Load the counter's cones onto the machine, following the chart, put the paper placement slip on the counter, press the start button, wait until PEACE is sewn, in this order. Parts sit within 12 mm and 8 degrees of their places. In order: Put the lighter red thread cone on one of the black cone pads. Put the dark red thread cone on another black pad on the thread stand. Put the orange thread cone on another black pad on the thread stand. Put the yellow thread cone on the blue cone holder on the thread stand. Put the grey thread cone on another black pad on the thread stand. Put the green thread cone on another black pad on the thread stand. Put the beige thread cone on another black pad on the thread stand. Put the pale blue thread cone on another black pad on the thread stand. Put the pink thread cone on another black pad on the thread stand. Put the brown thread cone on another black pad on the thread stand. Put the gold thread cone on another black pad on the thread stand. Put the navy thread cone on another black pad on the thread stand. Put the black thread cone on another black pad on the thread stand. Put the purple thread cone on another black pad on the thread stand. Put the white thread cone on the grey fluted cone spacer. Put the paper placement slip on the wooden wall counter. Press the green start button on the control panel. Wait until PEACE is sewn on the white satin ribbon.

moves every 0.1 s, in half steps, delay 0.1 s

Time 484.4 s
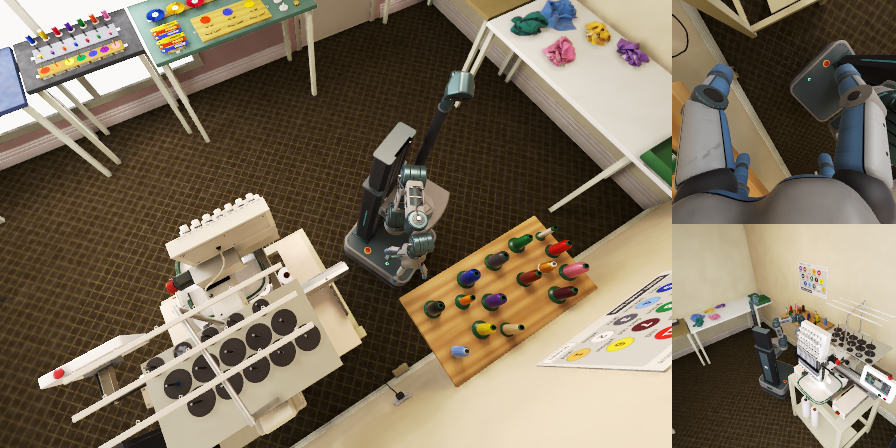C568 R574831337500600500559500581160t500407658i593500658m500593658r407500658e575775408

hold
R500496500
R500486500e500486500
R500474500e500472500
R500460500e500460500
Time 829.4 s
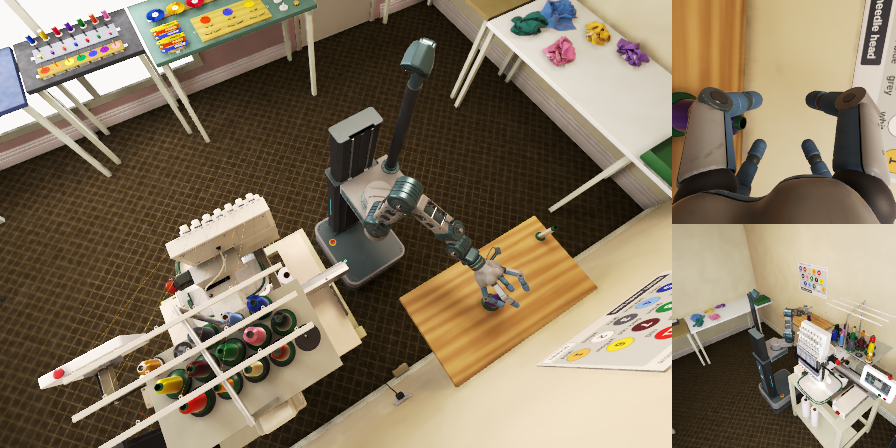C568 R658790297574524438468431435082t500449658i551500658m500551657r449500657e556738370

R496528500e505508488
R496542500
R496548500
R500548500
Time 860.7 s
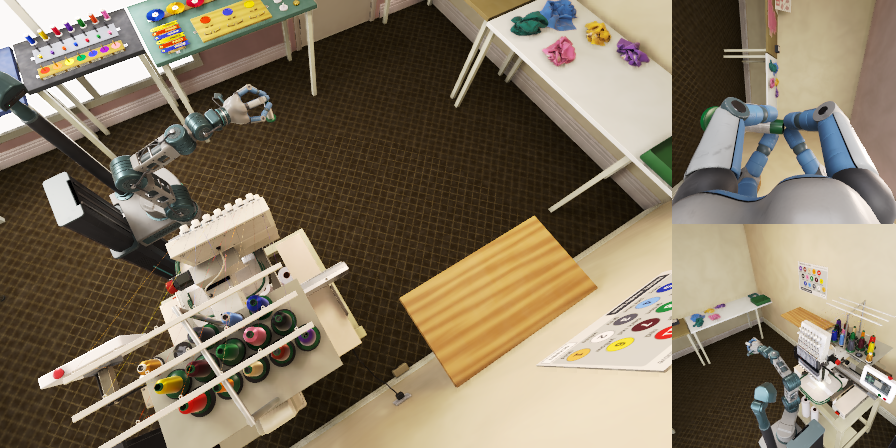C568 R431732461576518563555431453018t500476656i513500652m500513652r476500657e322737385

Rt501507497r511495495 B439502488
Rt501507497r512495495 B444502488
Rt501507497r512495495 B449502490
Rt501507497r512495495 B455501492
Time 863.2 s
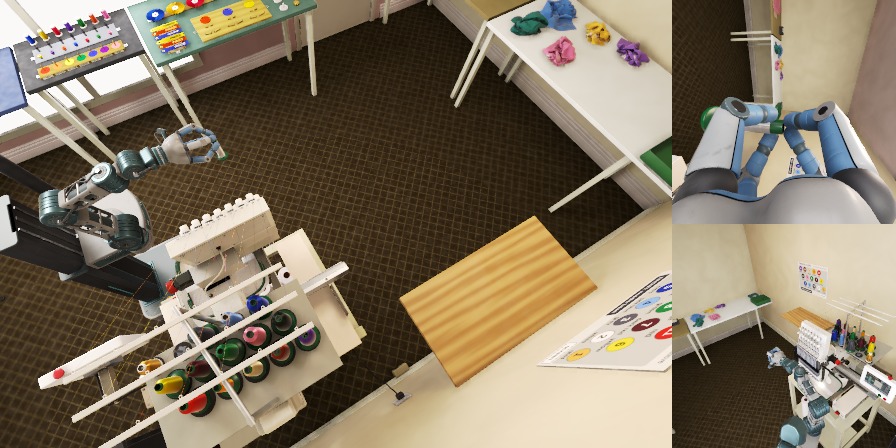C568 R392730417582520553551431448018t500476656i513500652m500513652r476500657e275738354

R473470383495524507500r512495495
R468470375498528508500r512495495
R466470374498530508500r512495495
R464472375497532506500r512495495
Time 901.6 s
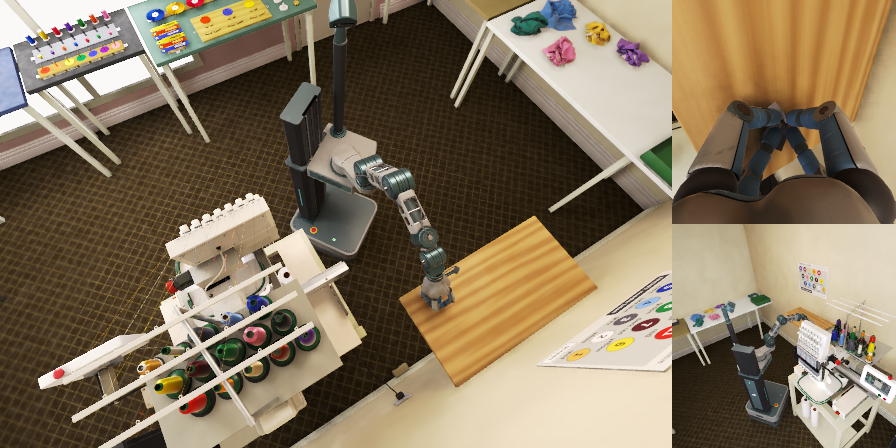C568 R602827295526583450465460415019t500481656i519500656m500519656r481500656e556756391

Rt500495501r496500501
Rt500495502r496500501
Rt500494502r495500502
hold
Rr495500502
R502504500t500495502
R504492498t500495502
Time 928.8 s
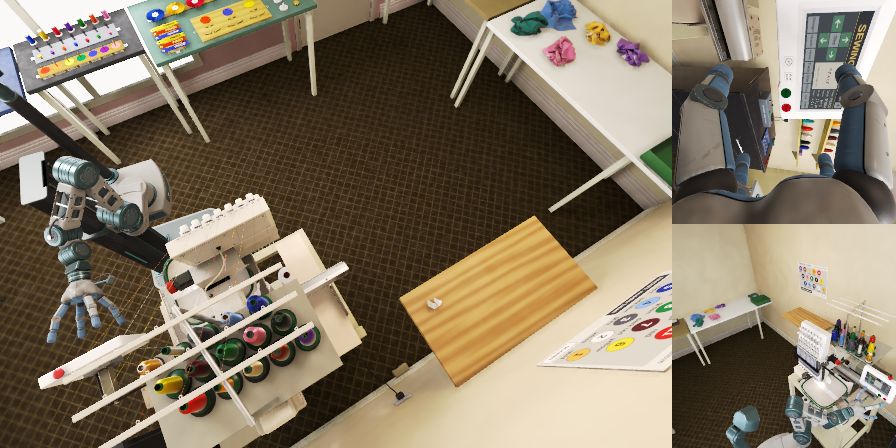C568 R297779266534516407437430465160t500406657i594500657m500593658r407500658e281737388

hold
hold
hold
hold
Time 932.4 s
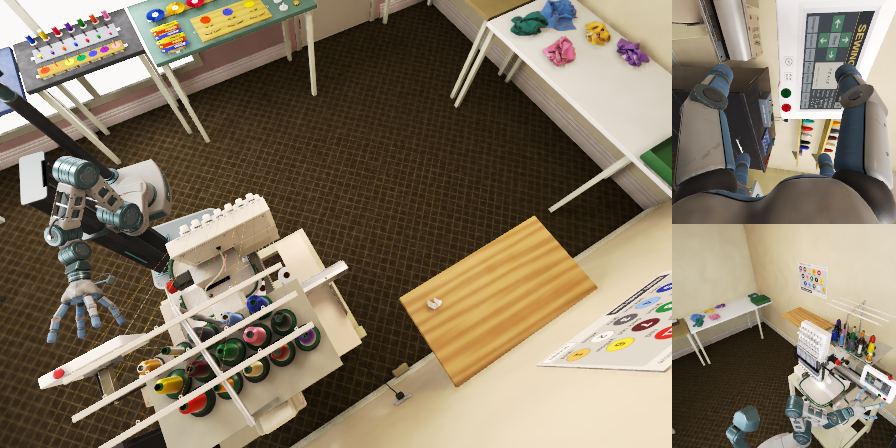C568 R297779266534516407437430465160t500406657i594500657m500593658r407500658e281737388

hold
hold
hold
hold
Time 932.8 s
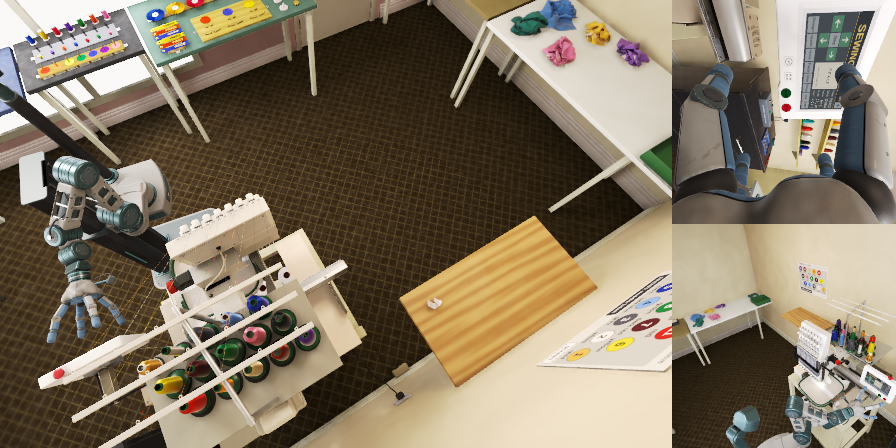C568 R297779266534516407437430465160t500406657i594500657m500593658r407500658e281737388

hold
hold
hold
hold
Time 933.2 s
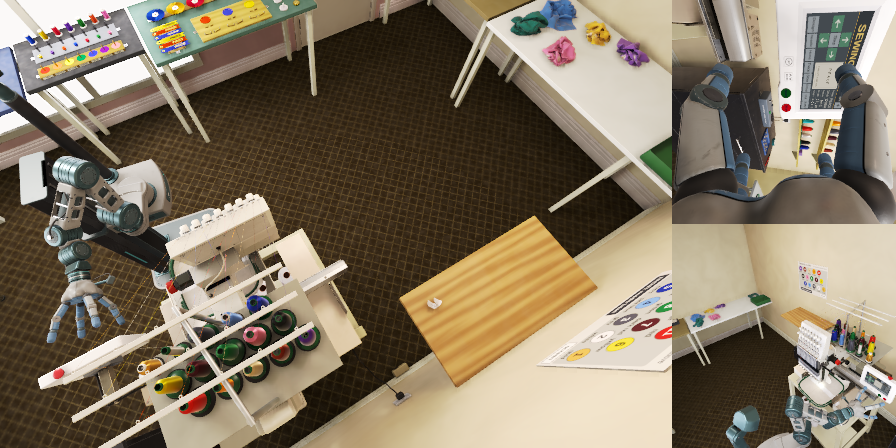C568 R297779266534516407437430465160t500406657i594500657m500593658r407500658e281737388

hold
hold
hold
hold
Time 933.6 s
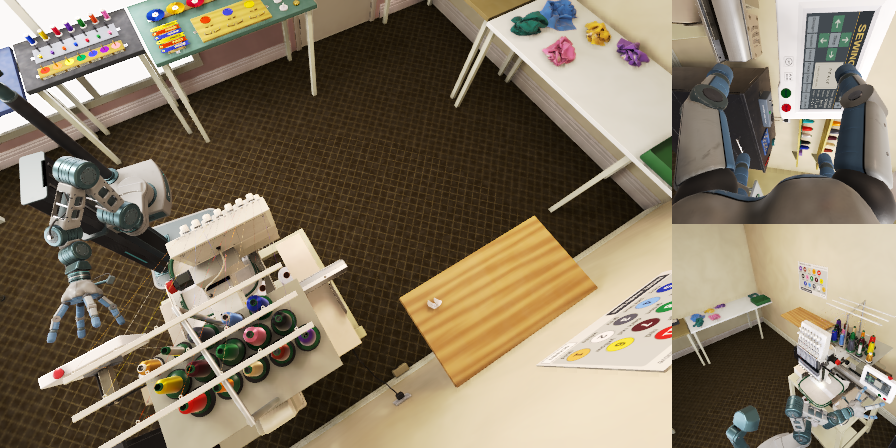C568 R297779266534516407437430465160t500406657i594500657m500593658r407500658e281737388

hold
hold
hold
hold
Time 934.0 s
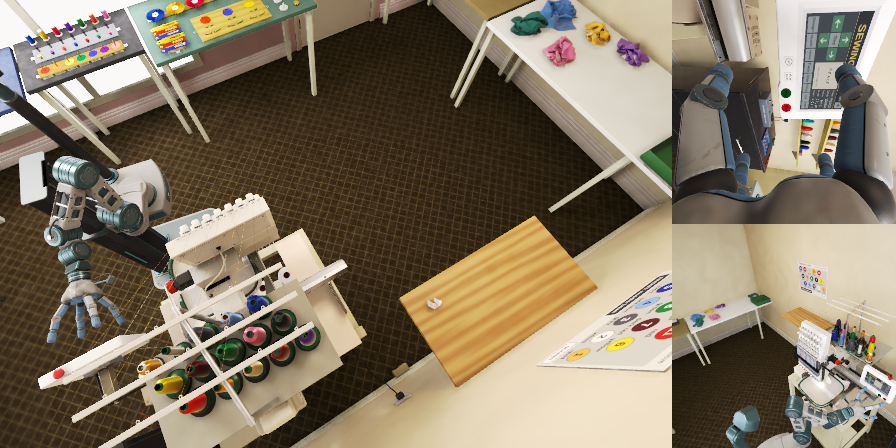C568 R297779266534516407437430465160t500406657i594500657m500593658r407500658e281737388

hold
hold
hold
hold
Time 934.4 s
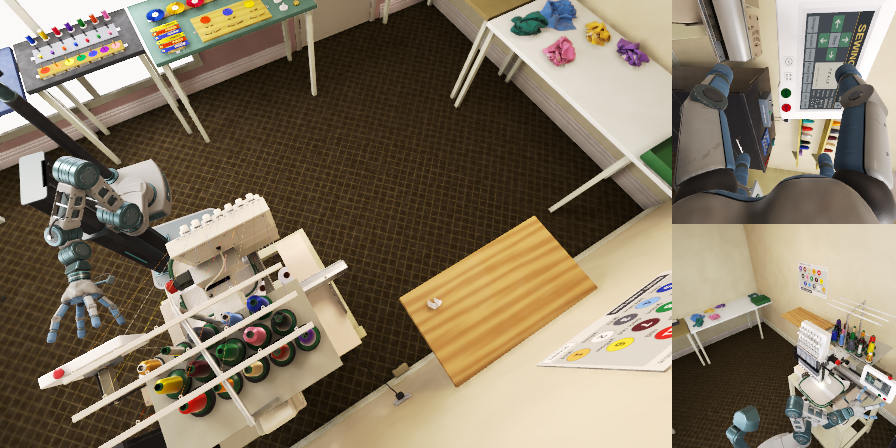C568 R297779266534516407437430465160t500406657i594500657m500593658r407500658e281737388

hold
hold
hold
hold
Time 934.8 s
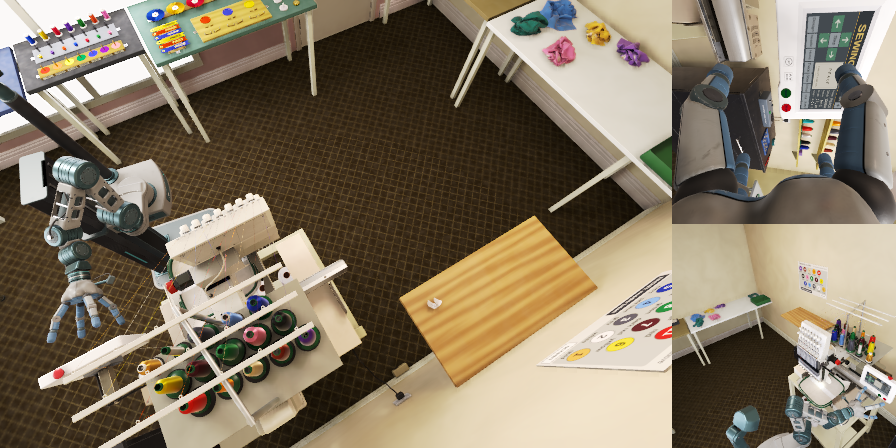C568 R297779266534516407437430465160t500406657i594500657m500593658r407500658e281737388

hold
hold
hold
hold
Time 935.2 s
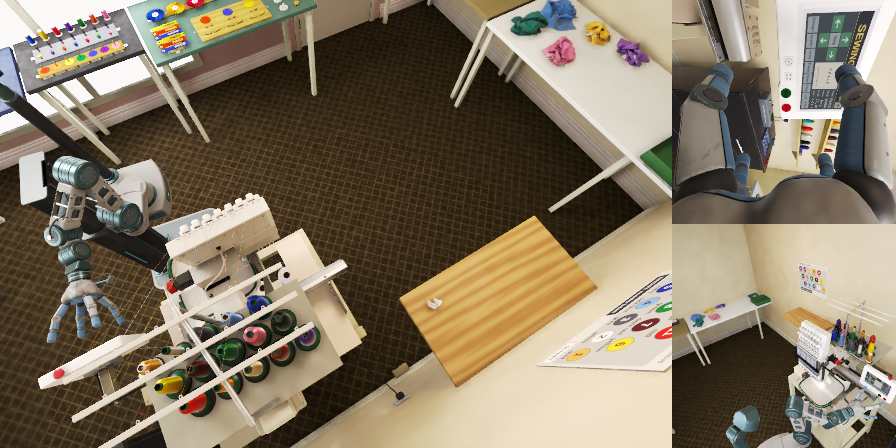C568 R297779266534516407437430465160t500406657i594500657m500593658r407500658e281737388

hold
hold
hold
hold
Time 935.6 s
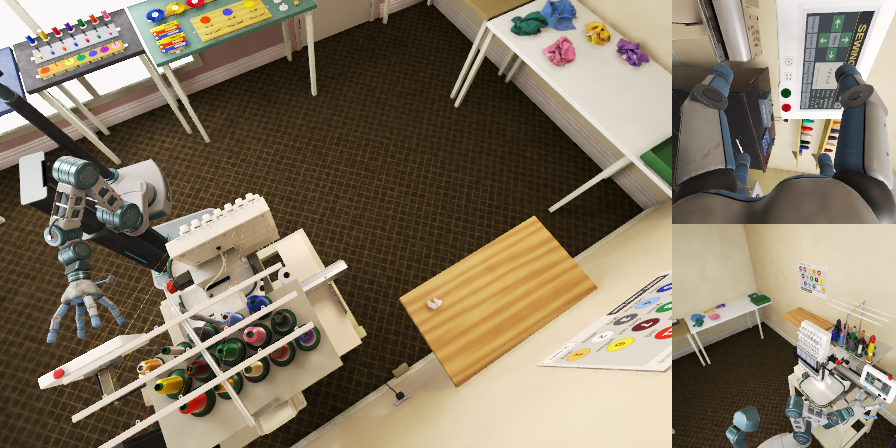C568 R297779266534516407437430465160t500406657i594500657m500593658r407500658e281737388

hold
hold
hold
hold
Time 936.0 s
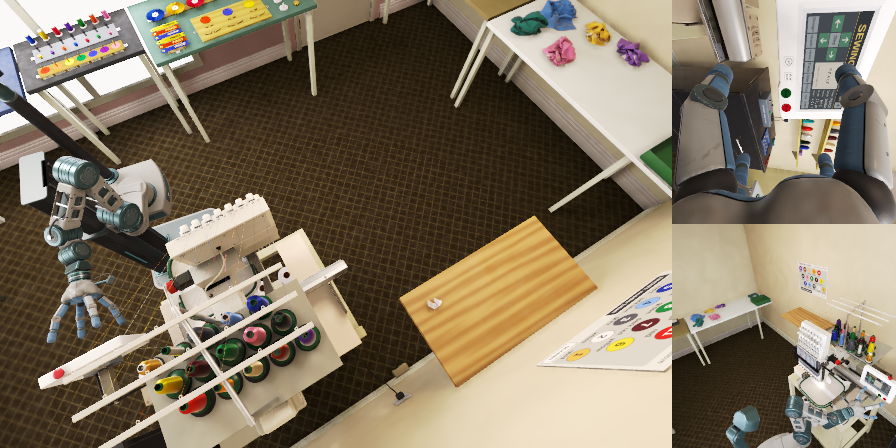C568 R297779266534516407437430465160t500406657i594500657m500593658r407500658e281737388

hold
hold
hold
hold
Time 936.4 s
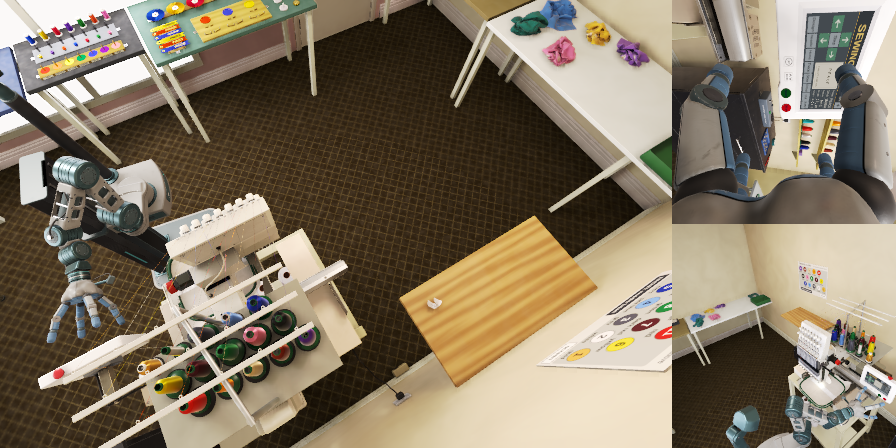C568 R297779266534516407437430465160t500406657i594500657m500593658r407500658e281737388

hold
hold
hold
hold
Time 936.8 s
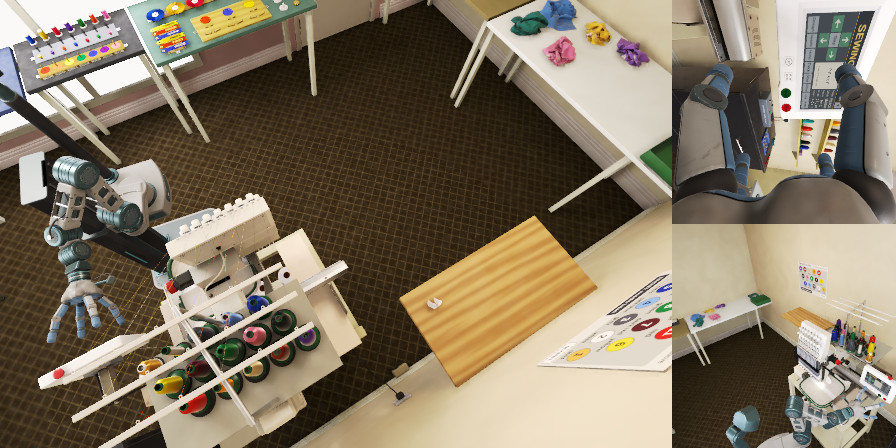C568 R297779266534516407437430465160t500406657i594500657m500593658r407500658e281737388

hold
hold
hold
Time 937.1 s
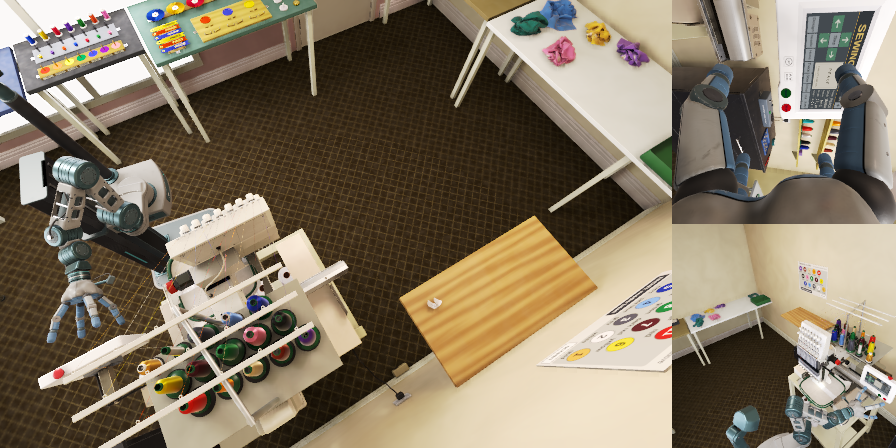C568 R297779266534516407437430465160t500406657i594500657m500593658r407500658e281737388

hold
hold
hold
hold
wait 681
done
